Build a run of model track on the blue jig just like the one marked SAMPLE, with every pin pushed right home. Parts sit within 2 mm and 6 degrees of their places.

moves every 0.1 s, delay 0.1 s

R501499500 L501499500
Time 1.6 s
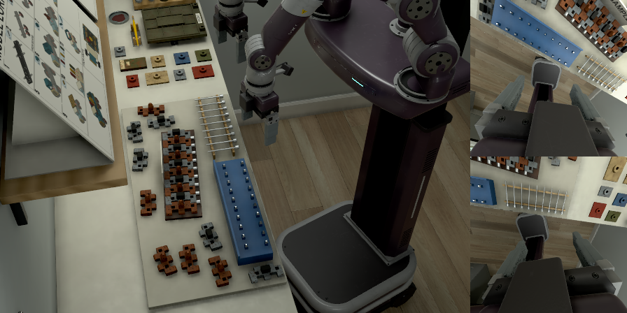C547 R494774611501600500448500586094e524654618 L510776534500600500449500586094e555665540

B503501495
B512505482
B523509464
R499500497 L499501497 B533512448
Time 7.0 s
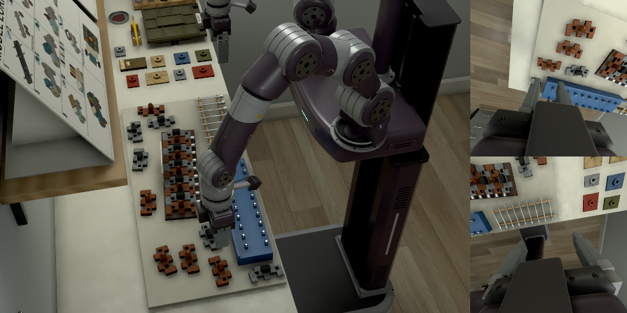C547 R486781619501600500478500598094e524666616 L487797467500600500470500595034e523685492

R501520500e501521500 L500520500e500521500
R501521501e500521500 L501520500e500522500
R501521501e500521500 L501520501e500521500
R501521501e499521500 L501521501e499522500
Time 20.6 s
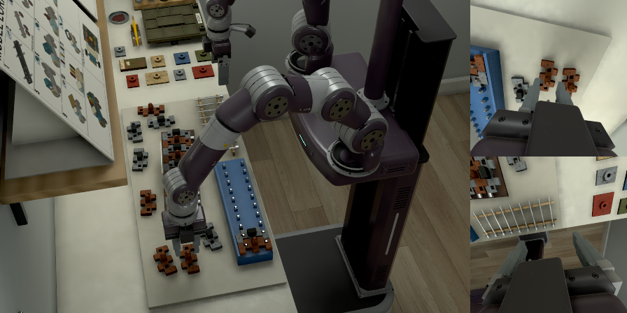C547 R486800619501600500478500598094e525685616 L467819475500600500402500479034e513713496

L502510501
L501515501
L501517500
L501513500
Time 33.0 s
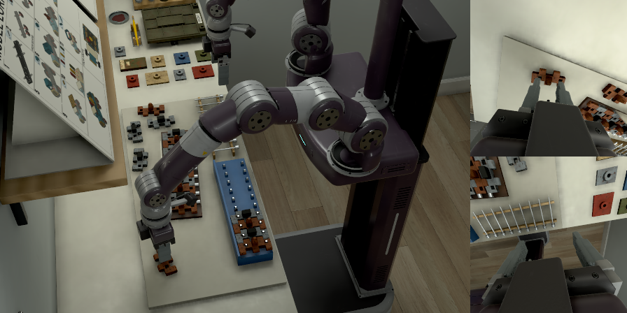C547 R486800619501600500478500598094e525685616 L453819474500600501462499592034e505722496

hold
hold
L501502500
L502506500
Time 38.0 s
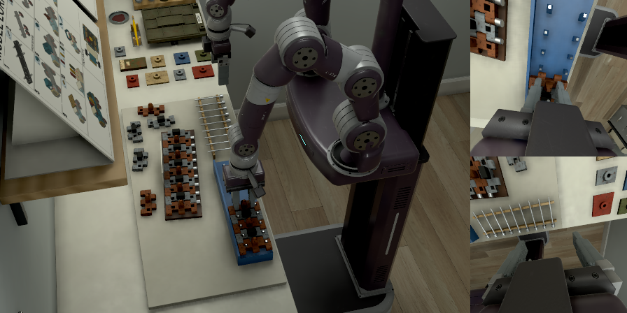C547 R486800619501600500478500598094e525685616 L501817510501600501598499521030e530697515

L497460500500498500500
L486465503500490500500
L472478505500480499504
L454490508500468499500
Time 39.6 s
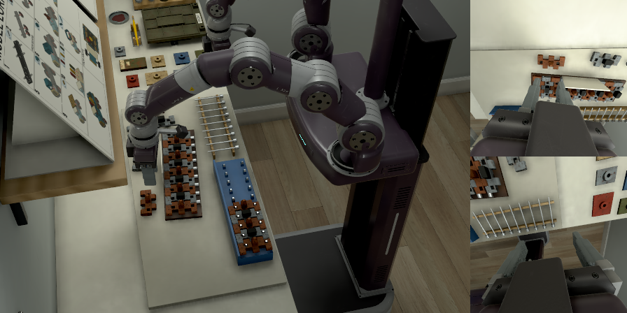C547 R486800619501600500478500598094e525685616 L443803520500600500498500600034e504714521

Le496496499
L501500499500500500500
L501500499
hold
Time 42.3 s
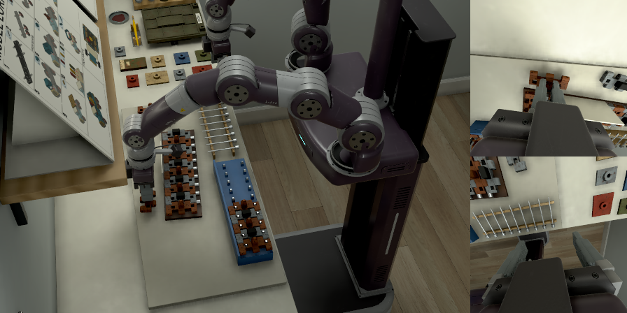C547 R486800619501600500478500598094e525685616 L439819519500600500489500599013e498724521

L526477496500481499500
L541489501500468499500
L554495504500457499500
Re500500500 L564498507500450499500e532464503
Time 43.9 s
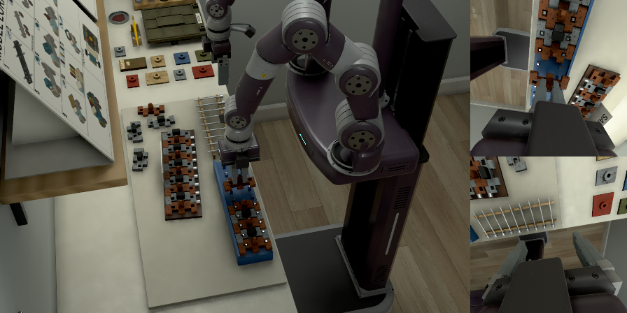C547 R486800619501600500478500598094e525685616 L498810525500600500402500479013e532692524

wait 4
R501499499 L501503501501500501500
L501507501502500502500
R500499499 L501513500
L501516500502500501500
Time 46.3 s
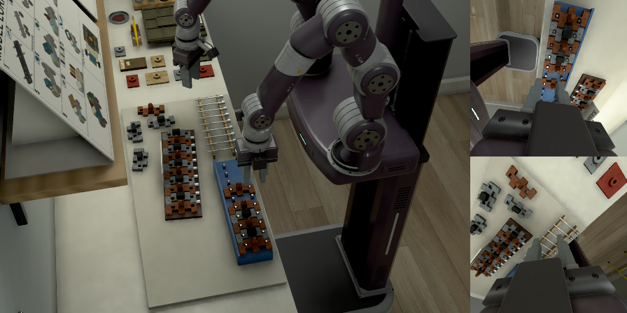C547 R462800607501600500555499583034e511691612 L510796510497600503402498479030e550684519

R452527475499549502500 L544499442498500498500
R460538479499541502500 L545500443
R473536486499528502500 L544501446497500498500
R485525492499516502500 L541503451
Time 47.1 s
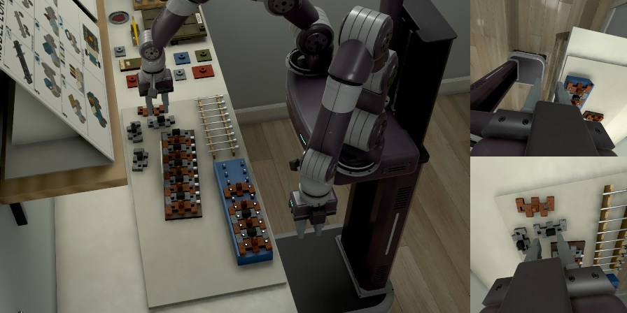C547 R441817596501600500597499523034e489709604 L539799473499600501402499479030e560684507

L501500500
hold
hold
hold
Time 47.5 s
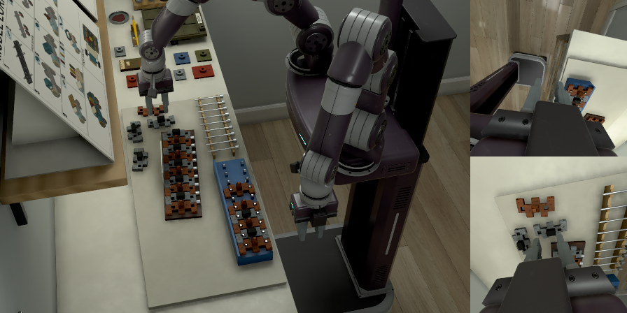C547 R441817596500600500597500524034e489709604 L539800473500600500402500479030e559685506

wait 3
L500500501
hold
hold
L501499500
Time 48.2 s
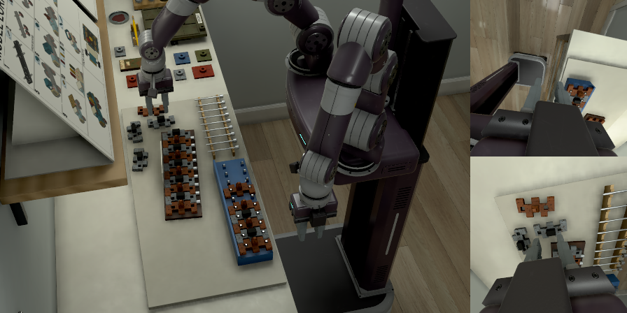C547 R441817596500600500597500524034e489709604 L539800473500600500402500479030e559685506

R501501501
R503507502
R505515503
R504520502
R503520501
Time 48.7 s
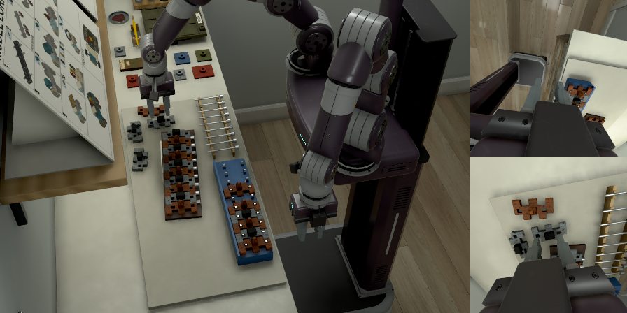C547 R442821597501600500597499524034e488711605 L539800473500600500402500479030e559685506

R501513500
R501506501500500501466
R501501501
hold
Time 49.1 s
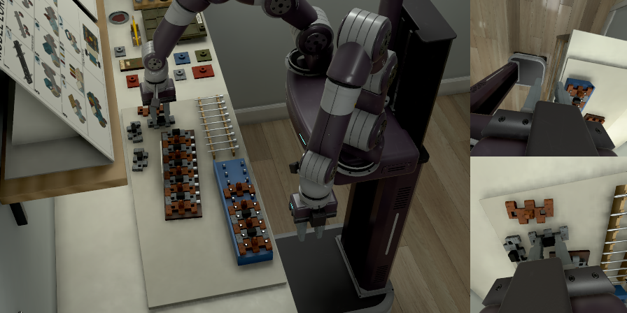C547 R442826597500600500597500524021e485714604 L539800473500600500402500479030e559685506

hold
R500498500
R500491500
R501482500500499500500
R504468498500497500500
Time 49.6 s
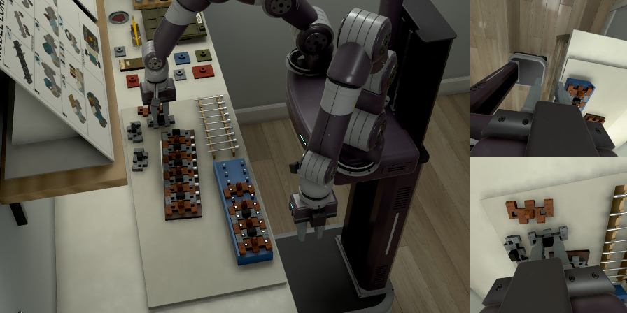C547 R442825597500600500597500524021e486714604 L539800473500600500402500479030e559685506

R506459493500492500500
R513464484500482499500
R520477473500470499500
R528490462500458499500
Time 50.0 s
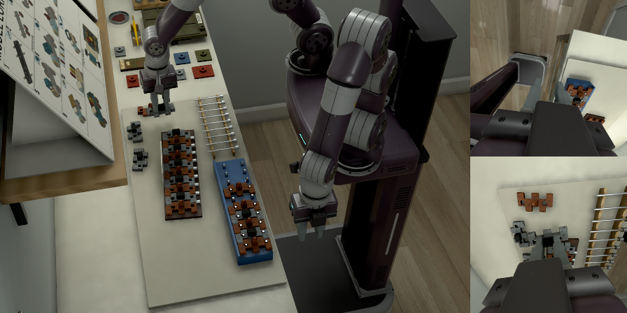C547 R445811594499600500593501536021e493705604 L539800473500600500402500479030e559685506

R534497454500449499500
R537499451500445499500
R538499450500445500500
R538499450500444500500
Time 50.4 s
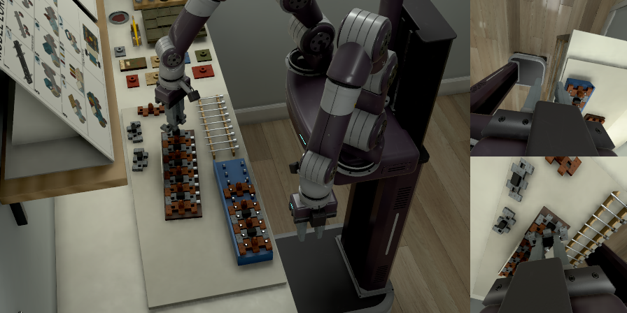C547 R457809576500600501550500586021e501700595 L539800472500600500402500479030e559685506

R538499450500443499500
R538500450500444499500
R538500450499443499500
R538500450499444499500
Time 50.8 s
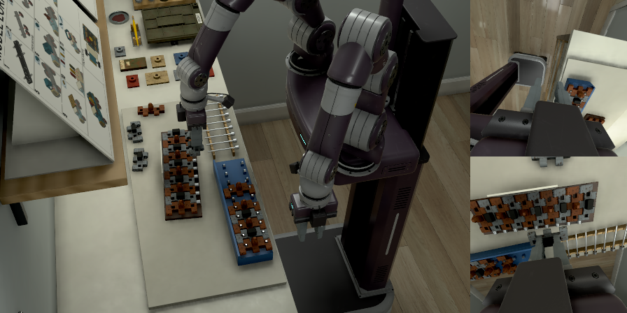C547 R473809556499600501473499596021e509699584 L539800472500600500402500479030e559685506

R538499450500443499500
R538499450500443500500
R537500451499444500500
R534500455499449499500
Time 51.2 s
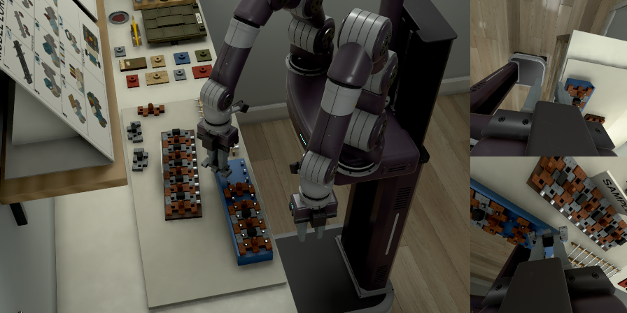C547 R488809535499600501412499547021e517701573 L539800472500600500402500479030e559685506

R530499462499456499500
R521499473499468500500
R513500483499480500500
R507500492500490500500
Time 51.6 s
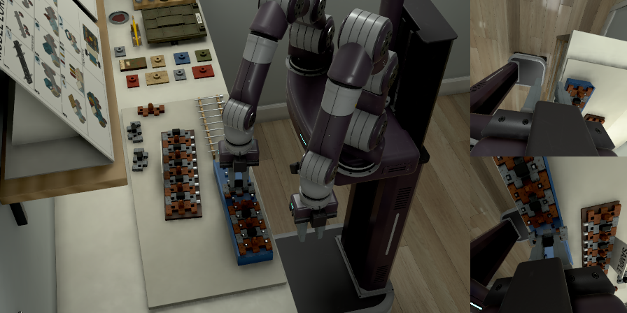C547 R499809520500600501401500487021e523704565 L539800472500600500402500479030e559685506

hold
hold
hold
hold
hold
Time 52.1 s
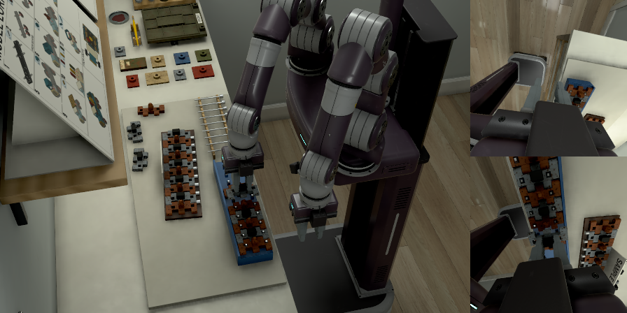C547 R501809517500600501402500479021e524705564 L539800472500600500402500479030e559685506

hold
hold
hold
R499499502
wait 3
R500499501
R499500502
R499503504
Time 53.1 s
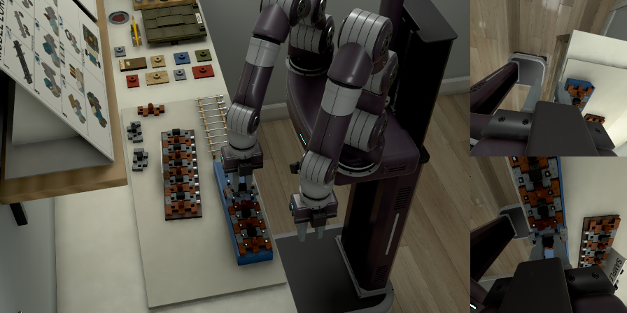C547 R501809518500600501402500479021e523705564 L539800472500600500402500479030e559685506

R499508505
R499516504
R500521503
R500518501
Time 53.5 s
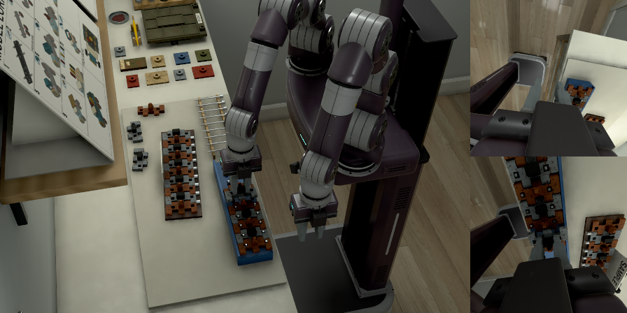C547 R500814519500600501402500479021e522707563 L539800472500600500402500479030e559685506

R501512501
R501513501
R501513501501499500510
R500509500501499500509
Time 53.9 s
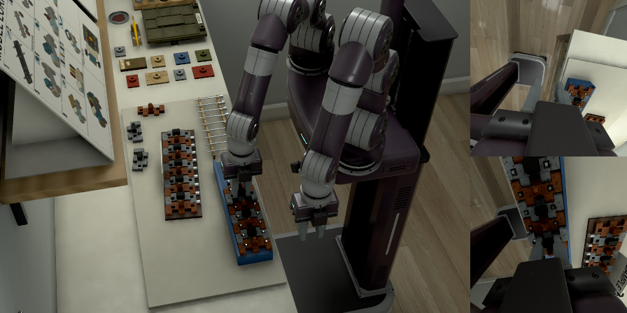C547 R500816519499600500402499479023e522709561 L539800473500600500402500479030e559685506

R499505500
hold
R499504500
R499497500
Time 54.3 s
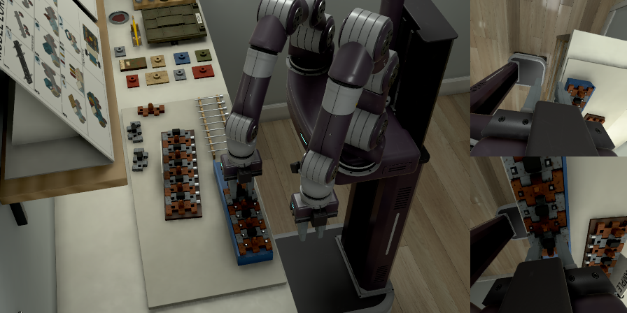C547 R501817519500600501402501478031e521709561 L539800473500600500402500479030e559685506

R498487500500501501500
R496473502499502501500
R493465506499505501500
R481473514500514500500
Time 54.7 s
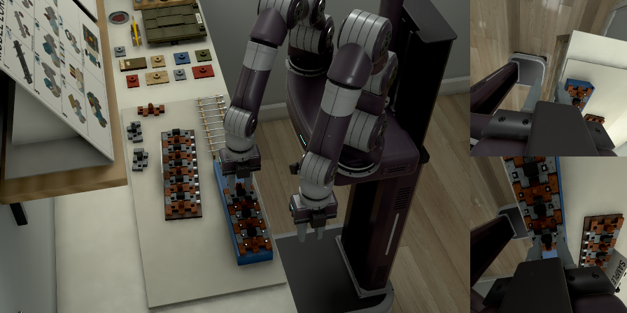C547 R499810519500600500402500480031e522706563 L539800472500600500402500479030e559685506

R467486521500524500504
R452495529500534500500
R444498534500541500500
R440499537500544500500
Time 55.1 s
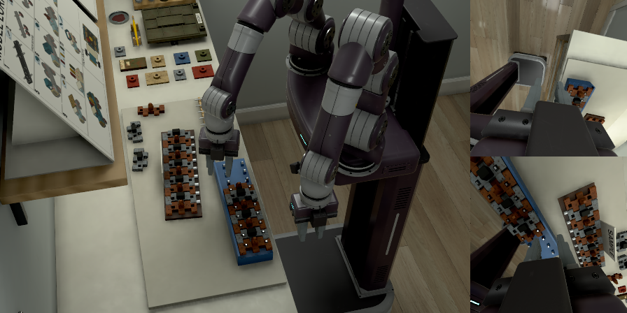C547 R484805528500600500402500518035e517703570 L539800472500600500402500479030e559685506

R440500537500543500500
R440499538500543500500
R440500538500544501500
R440504538500544501500
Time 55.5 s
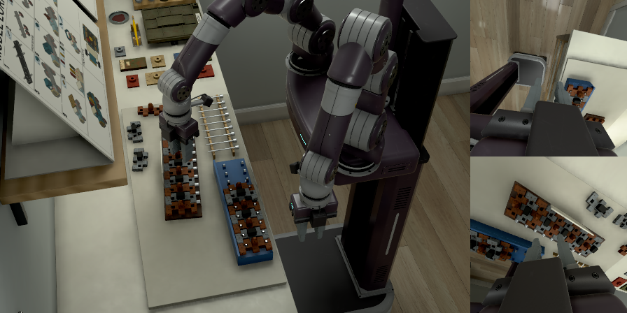C547 R459805543501600500431501572035e504706577 L539800472500600500402500479030e559685506

R441510537500543501500
R448523533500538501500
R458534526500530501500
R473534517500520501500
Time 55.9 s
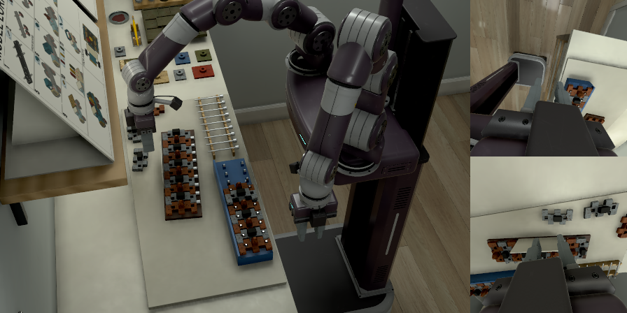C547 R436812556502600500481500598035e490716583 L539800472500600500402500479030e559685506

R486524509500511502500
R495512504
hold
R501500500
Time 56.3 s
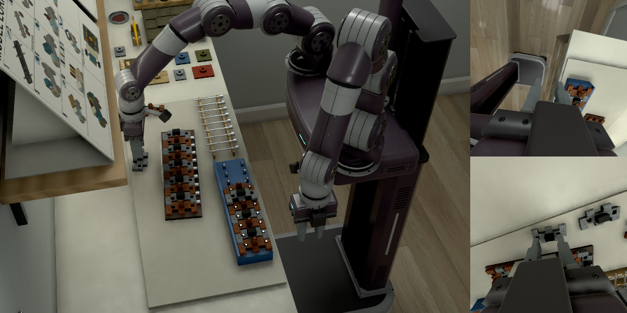C547 R430820560500600500495500600035e483725584 L539800472500600500402500479030e559685506

hold
hold
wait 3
R501501501
R501504501
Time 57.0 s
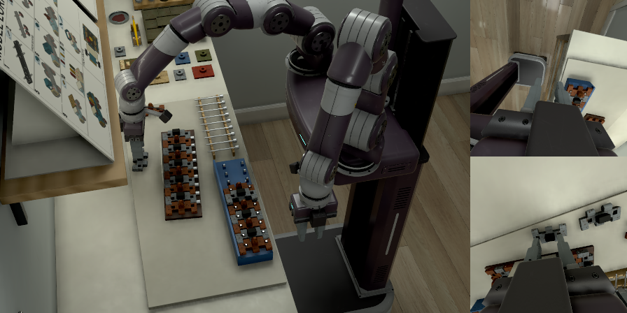C547 R431820559500600500495500600035e483725584 L539800472500600500402500479030e559685506

R501511501
R500515501
R500512501
R501506501500500500466
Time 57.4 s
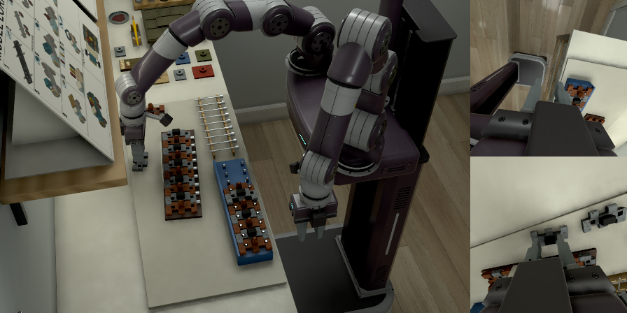C547 R431825559500600500495500600035e482728584 L539800472500600500402500479030e559685506

hold
hold
hold
R501498501
R501492503
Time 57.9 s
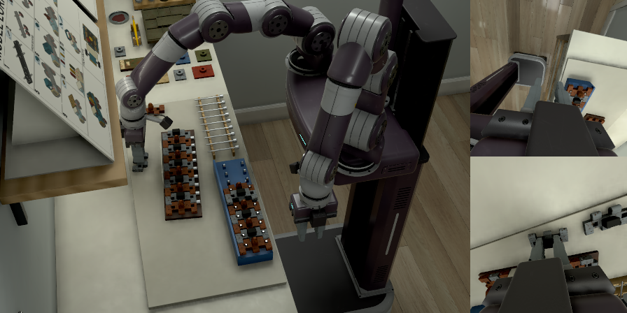C547 R430826560500600500495500600021e482729584 L539800472500600500402500479030e559685506

R501481507
R502464515
R504451520500499500500
R510451515500495500500
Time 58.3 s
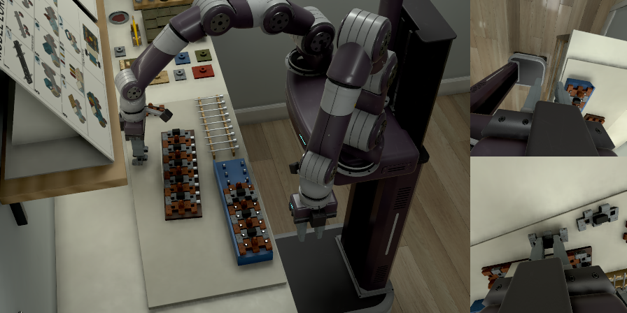C547 R431819562500600500495500600021e484723586 L539800472500600500402500479030e559685506

R519460505501488499500
R533476492501476499500
R546489482501466499500
R557497475501459499500
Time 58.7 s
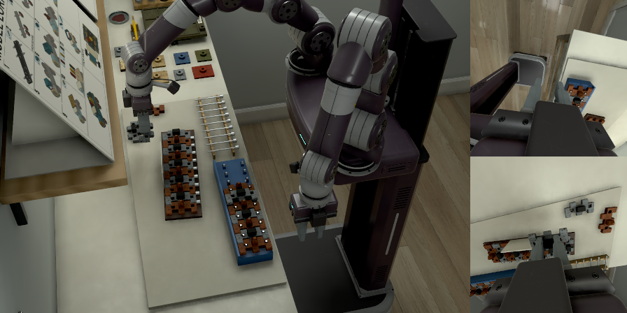C547 R438803565500600500477500597021e492710589 L539800473500600500402500479030e559685506

R562498471500454499500
R563499468500452499500
R563499466500452499500
R563499464500453499500
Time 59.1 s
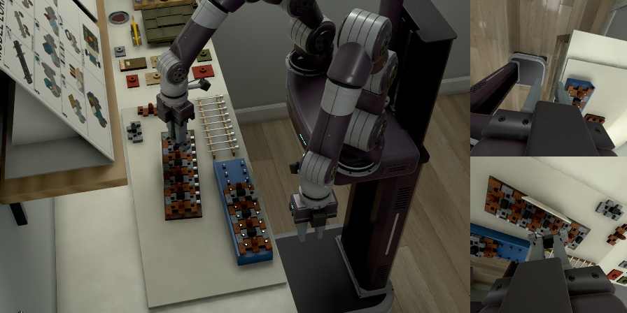C547 R462802553499600500424499565021e506701584 L539800472500600500402500479030e559685506

R562501464500453499500
R557508467500457499500
R551516472500462499500
R536520481499473499500
